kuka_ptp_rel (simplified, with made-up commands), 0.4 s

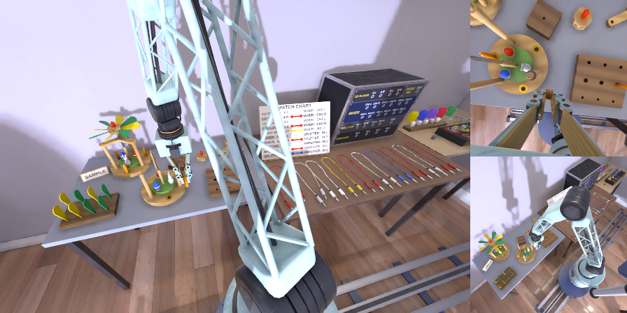R joints 16 26 130 -4 24 26, 562 -162 123, -1 -2 -100, -62 -78 3, 12. Torso joints 42. Base. Camera 33 144 722, 48 -60 -64, -78 -62 0

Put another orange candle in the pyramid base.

PTP_REL {A1 -7.20, A2 2.64, A3 -2.38, A4 -0.33, A5 0.17, A6 -7.56}
GRIP(7.2)
